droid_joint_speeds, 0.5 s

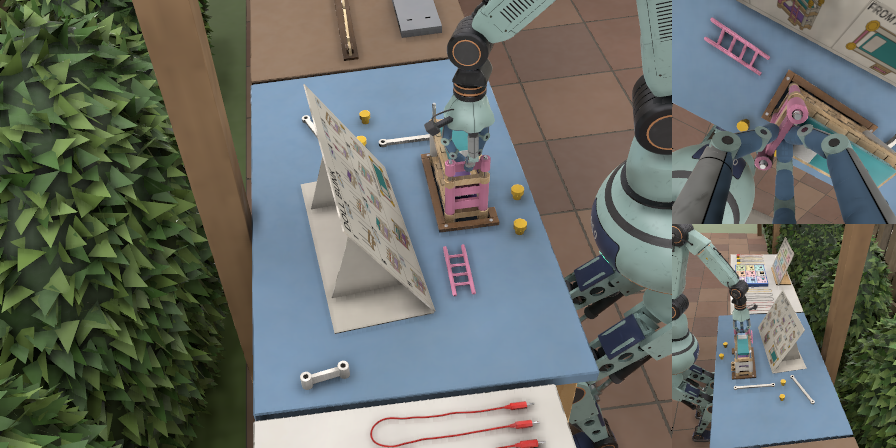R joints 17 -2 131 12 41 64, 302 -71 159, 3 8 -100, 2 -100 -8, 4, tips 0 -14 147, 7 5 145, -6 5 145. Torso joints 196. Base. Camera 548 1048 1164, 1 -70 -71, -99 8 -10

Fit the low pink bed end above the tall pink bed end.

[0.00, 0.06, 0.02, 0.02, -0.08, -0.02, 1.00, 0.000, 0.000, 0.000, 0.000, 0.000, 0.000, 0.000, 0.000, 0.000, 0.000, 0.000, 0.000, 0.000]
